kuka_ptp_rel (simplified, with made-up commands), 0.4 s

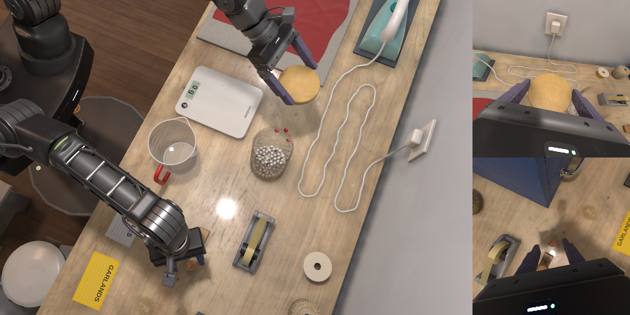R joints -28 66 -64 47 26 73 41, 709 -234 89, 16 -20 -97, -78 -63 0, 54. L joints -8 35 -12 65 -3 36 -14, 786 245 223, 70 -10 -71, -14 -99 0, 98. Torso joints 537. Camera 823 -202 1015, -12 26 -96, 91 41 0

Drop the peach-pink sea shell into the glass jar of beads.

R: PTP_REL {A1 0.40, A2 1.50, A3 1.11, A4 2.48, A5 0.30, A6 -3.78, A7 -0.20}
L: GRIP(88.5)
